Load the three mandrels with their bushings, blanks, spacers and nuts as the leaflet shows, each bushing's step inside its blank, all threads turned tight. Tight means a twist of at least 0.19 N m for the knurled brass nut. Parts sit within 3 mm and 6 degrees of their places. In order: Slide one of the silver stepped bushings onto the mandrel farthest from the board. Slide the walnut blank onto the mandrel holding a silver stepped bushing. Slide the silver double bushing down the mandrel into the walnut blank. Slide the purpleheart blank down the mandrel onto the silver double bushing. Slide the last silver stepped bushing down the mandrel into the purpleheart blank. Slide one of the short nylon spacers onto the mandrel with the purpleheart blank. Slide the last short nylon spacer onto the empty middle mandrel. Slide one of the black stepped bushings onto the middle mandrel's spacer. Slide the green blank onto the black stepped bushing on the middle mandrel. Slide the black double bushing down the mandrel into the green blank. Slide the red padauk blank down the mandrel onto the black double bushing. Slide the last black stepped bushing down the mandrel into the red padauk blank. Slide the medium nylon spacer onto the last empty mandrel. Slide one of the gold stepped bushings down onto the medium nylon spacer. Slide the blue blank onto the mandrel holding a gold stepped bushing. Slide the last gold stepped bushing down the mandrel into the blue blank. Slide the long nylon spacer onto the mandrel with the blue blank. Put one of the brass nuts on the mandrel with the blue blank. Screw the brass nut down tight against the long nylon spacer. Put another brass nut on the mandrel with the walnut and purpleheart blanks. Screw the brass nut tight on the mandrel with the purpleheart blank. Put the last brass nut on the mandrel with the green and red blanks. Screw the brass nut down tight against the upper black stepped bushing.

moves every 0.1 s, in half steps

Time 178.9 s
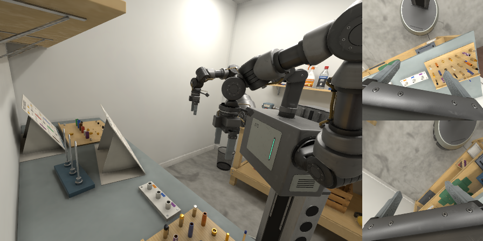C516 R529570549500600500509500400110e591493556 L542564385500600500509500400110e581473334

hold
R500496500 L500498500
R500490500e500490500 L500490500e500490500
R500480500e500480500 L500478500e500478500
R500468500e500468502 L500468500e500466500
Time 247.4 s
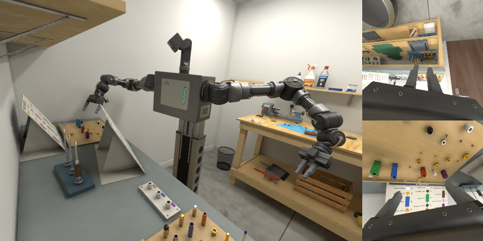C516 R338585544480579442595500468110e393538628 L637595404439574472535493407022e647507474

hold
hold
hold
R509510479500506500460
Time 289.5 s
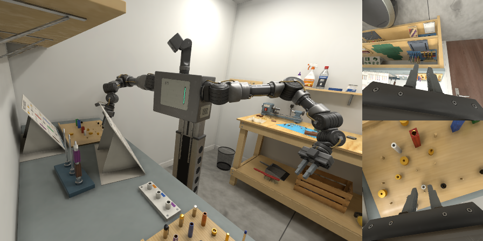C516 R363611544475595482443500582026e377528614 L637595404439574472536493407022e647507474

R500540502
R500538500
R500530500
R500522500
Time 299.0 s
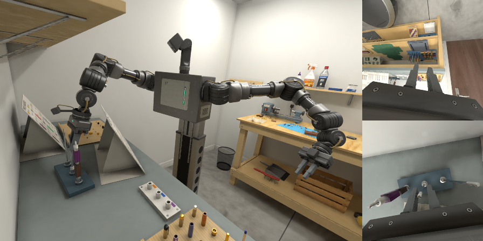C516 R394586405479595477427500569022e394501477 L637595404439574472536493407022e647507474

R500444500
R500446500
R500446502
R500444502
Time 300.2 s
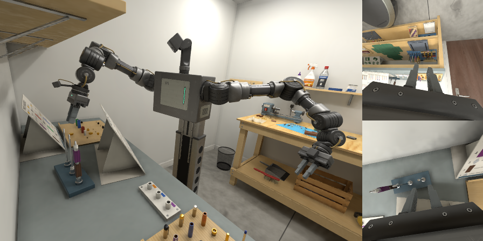C516 R381565425478594474429502570027e378486501 L637595404439574472535493407022e647507474

R429508597490502500500
R427508596490502500500e436512621
R425508596490502500500e445516623
R425508596490504500500e453522627
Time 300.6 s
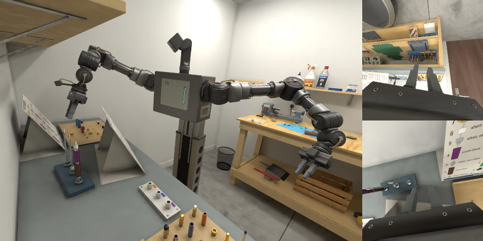C516 R367566444477592468430507571027e364488525 L637595404439574472535493407022e647507474

R427510596488504499500e458534632
R425510596490504500500e468534632
R425510598490504500500
R440508577
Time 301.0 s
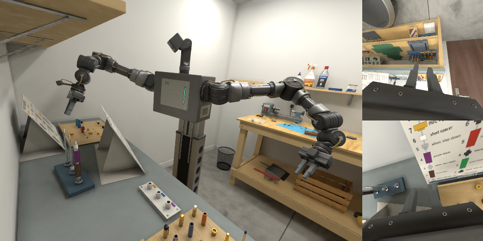C516 R353568463476589462431512572027e358495550 L637595404439574472535493407022e647507474

R468504542
hold
hold
hold
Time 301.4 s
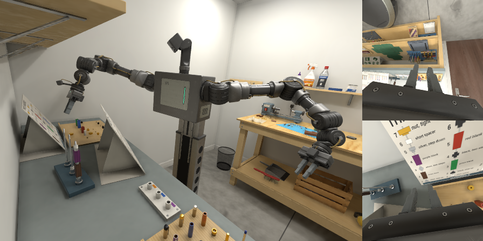C516 R347569470476589460432514572027e357498557 L637595404439574472536493407022e647507474

hold
hold
R497500503498500500500
R497500503
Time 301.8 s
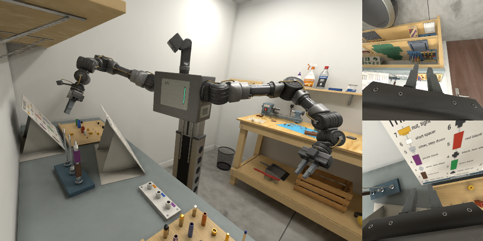C516 R347569470476589460432514572027e357498557 L637595404439574472536493407022e647507474

hold
hold
R500500500
hold
R495502505
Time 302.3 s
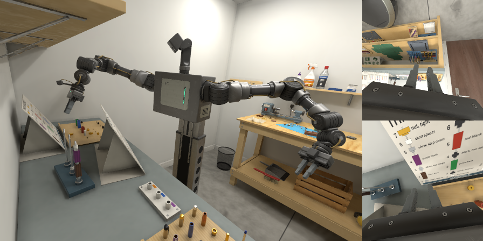C516 R347569471476588460432514572027e357498558 L637595404439574472536493407022e647507474

R471504537498502502500
R445508572496504501500
R429512597496504499500
R425514604496504499500
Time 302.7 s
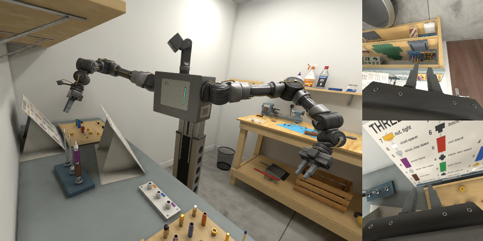C516 R338570482475588459433515573027e357503571 L637595404439574472535493407022e647507474

R428516603500504500500e517538590
R430516599502504500500e519534578
R430516599504506501500e519532568
R432520601504506501500
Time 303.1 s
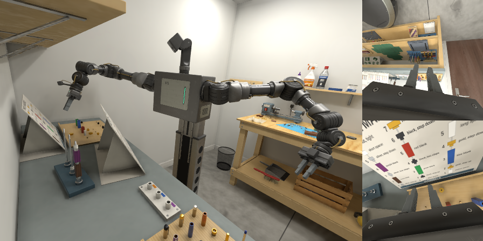C516 R324574501474588460436515575027e361511587 L637595404439574472536493407022e647507474

R433522604506506501500
R435526606508506502500
R439528607510506500500
R443532608512504501500
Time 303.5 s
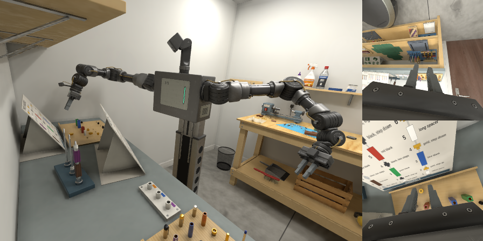C516 R311578522472589465438512578027e364517596 L637595404439574472535493407022e647507474

R447534607512504501500
R450538610510504502500
R457544609510506502500
R465552611510506502500
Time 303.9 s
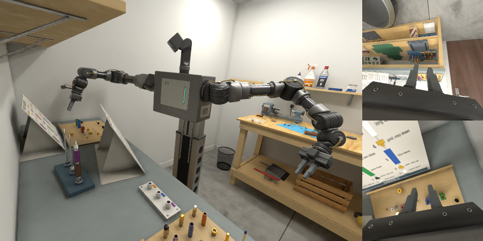C516 R303585541471591471440507580027e368522602 L637595404439574472535493407022e647507474

R474558607510504502500
R486562606508504502500e525534532
R500568600506504501500e530540540
R510572592504502501500e534542541
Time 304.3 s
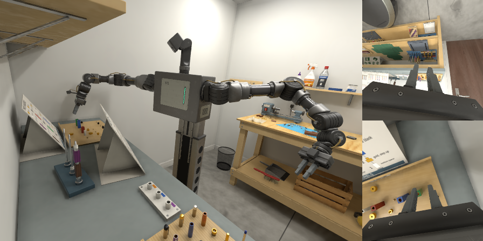C516 R298596562470593477442502582027e372528609 L637595404439574472535493407022e647507474

R518566574504502501500
R519552551
R514532528
R508514512
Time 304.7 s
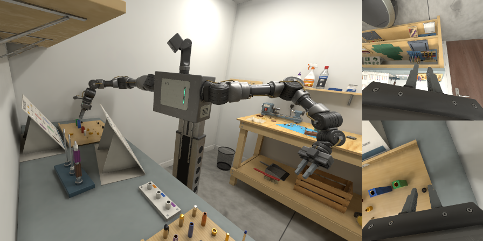C516 R302609576469593479443500582027e377533615 L637595404439574472536493407022e647507474

R502502502
hold
hold
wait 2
R501498496
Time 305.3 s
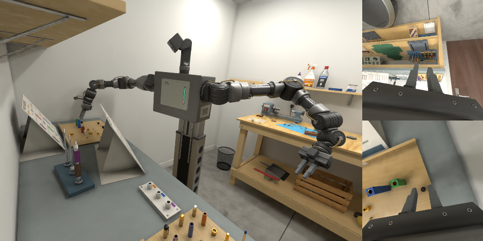C516 R302609576469593479443500582027e378533615 L637595404439574472536493407022e647507474

hold
hold
hold
R500516500
R502532500
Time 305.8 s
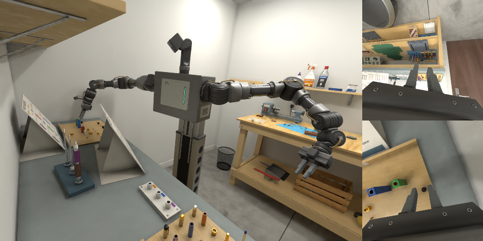C516 R302610576469593479443500582027e378533615 L637595404439574472535493407022e647507474

R502540500
R500538498
R500530500e493490494
R500522500e495488495
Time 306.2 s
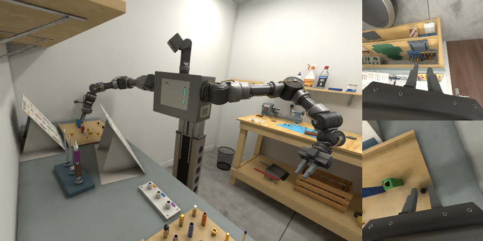C516 R302617576469593479443500582027e376532614 L637595404439574472535493407022e647507474

hold
hold
hold
R500500500500500500482
hold
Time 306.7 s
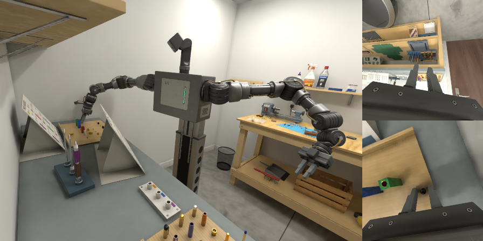C516 R302618576469593479443500582027e376531613 L637595404439574472535493407022e647507474

hold
hold
hold
hold
R500496500
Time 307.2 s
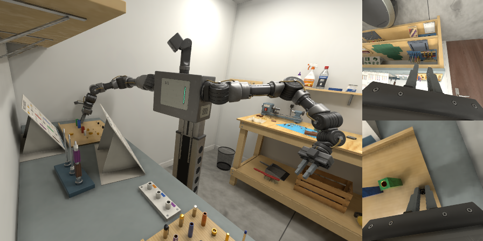C516 R302618576469593479443500582014e376531613 L637595404439574472536493407022e647507474

R500480498
R501458496e505492507
R504434480498500500500
R509416461496500501500
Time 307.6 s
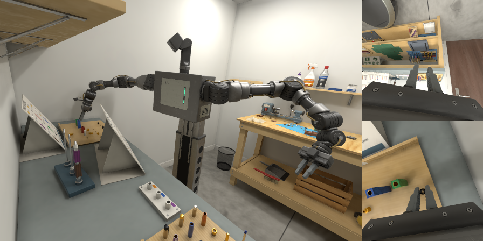C516 R303609573469593478443500582014e377530615 L637595404439574472536493407022e647507474

R515412436493498503500
R519414418491498504500
R524424405487498503500
R527432398485498505500
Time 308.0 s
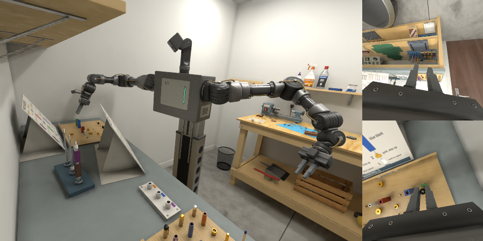C516 R306593557467590472442504582014e377529615 L637595404439574472536493407022e647507474

R533438393482500506500
R537442391480500508500
R541448392478500507500e494500492
R543452391478498507500e491502488
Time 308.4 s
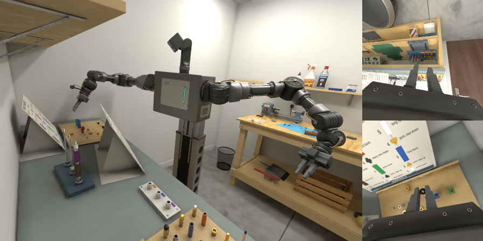C516 R313583539462584462442511581014e376528613 L637595404439574472536493407022e647507474

R545458391480498508500
R548460390480498508500
R550464390482498508500
R551464391482496506500
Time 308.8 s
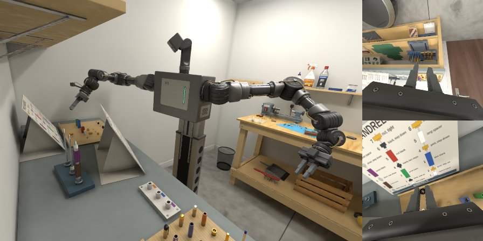C516 R322575518458577451441518579014e372526609 L637595404439574472536493407022e647507474

R555468392487496505500
R557472392488496506500
R557474392
R559478394497496503500
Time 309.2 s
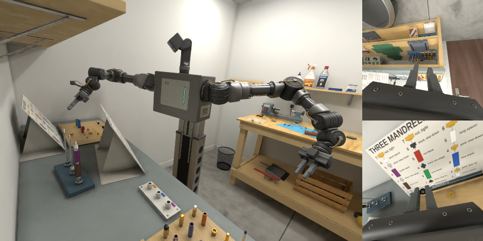C516 R334569494457571444438522575014e364519596 L637595404439574472536493407022e647507474

R560480397502496500500e458438388
R562484397506494499500e465430375
R564482398509494498500 L500500500
R566486400513494499500
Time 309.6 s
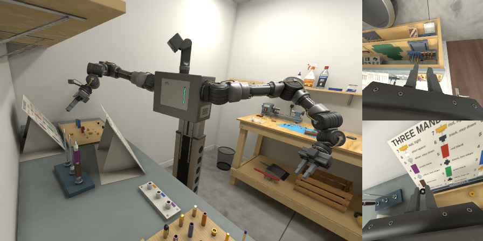C516 R346566474459573445436519574014e357506573 L637595404439574472536493407022e647507474

R568488401515494497500
R568492401519494496500
R570494401520494494500e527432346
R571496403522494493500e540436351
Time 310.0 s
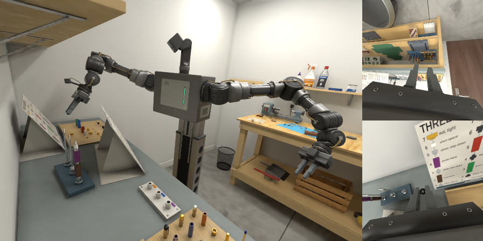C516 R360565454464581454433512573014e358494543 L637595404440574472536493407022e647507474

R571496405522494493500e548448361
R571498403520492492500e553466364
R571500403520492494500
R571502403518494494500
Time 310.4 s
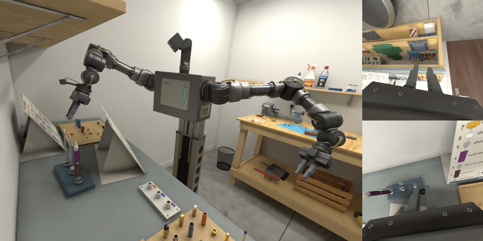C516 R372564438469588463430506571014e369486516 L637595404439574472536493407022e647507474

R571504403516494493500
R569506403513496495500
R567506402511496496500
R563510404509496498500
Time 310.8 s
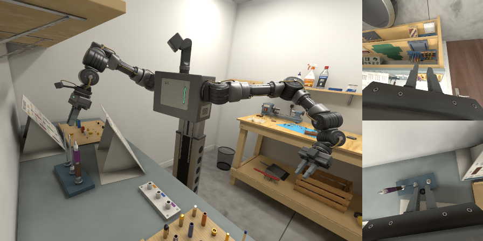C516 R385566419474592471428501570014e383487493 L637595404440574472536493407022e647507474

R548512415
R530514433
R511510461
R502504484
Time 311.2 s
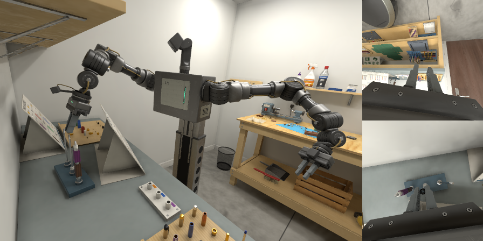C516 R393568404474593473427500569014e395490481 L637596404439574472536493407022e647507474

R498500498
hold
hold
hold
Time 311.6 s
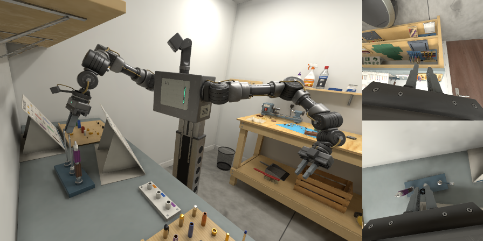C516 R393568404474593473427500569014e395490480 L637595404439574472536493407022e647507474

hold
R498502500
R498504500
R498508500
